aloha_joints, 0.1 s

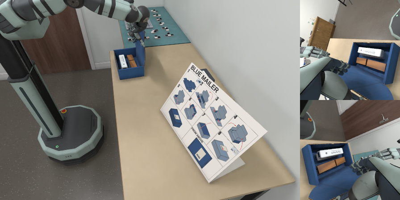R joints 111 10 15 53 -32 -61 -95, 608 -119 1022, 24 0 -97, -43 90 -11, 81, tips 13 -9 104, 17 88 105, 3 88 106, -11 88 102. L joints 116 9 0 61 -48 -48 -82, 595 146 1023, 25 2 -97, 30 95 10, 81, tips 12 9 104, 17 -87 105, 3 -87 106, -10 -88 103. Torso joints 801. Base. Camera 491 -1037 1511, 14 69 -71, 98 -19 1
[2.030, 0.152, -0.007, 1.071, -0.833, -0.829, -1.437, 1.00, 0.012, 0.009, 0.104, 0.017, -0.087, 0.105, 0.003, -0.087, 0.106, -0.010, -0.088, 0.103, 1.938, 0.169, 0.254, 0.921, -0.567, -1.057, -1.657, 1.00, 0.013, -0.009, 0.104, 0.017, 0.088, 0.105, 0.003, 0.088, 0.106, -0.011, 0.088, 0.102, 0.801, 0.000, 0.000, 0.000]

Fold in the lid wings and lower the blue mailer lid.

[1.862, 0.162, 0.149, 0.757, -0.829, -1.074, -1.442, 1.00, 0.012, 0.008, 0.104, 0.017, -0.087, 0.105, 0.003, -0.087, 0.106, -0.010, -0.088, 0.102, 1.755, 0.105, 0.387, 0.565, -0.519, -1.307, -1.728, 1.00, 0.013, -0.008, 0.104, 0.017, 0.087, 0.105, 0.003, 0.088, 0.106, -0.011, 0.089, 0.102, 0.801, 0.000, 0.000, 0.000]
